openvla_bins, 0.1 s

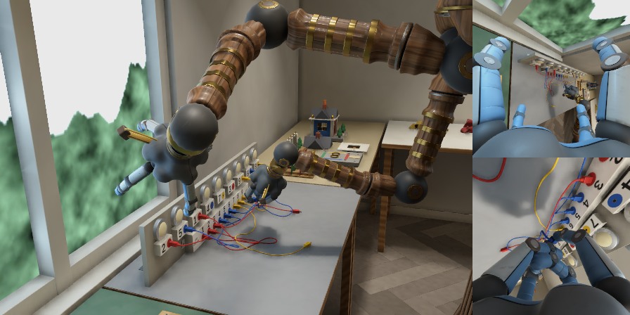R 76 153 1647, -30 58 76, -42 -79 44, 0, tips 0 18 152, 18 1 179, 0 -24 110, -9 -1 176. L -161 25 1005, -32 27 91, -49 -87 8, 195, tips 0 110 179, 110 0 179, 0 -110 179, -110 0 179. Base. Camera 747, -3 -96 -29

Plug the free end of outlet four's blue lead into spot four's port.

118 127 120 128 106 122 0 128 128 128 128 128 128 128 128 128 128 128 128 128 128 128 128 128 128 255 128 128 128 128 128 128 128 128 128 128 128 128 128 128 128
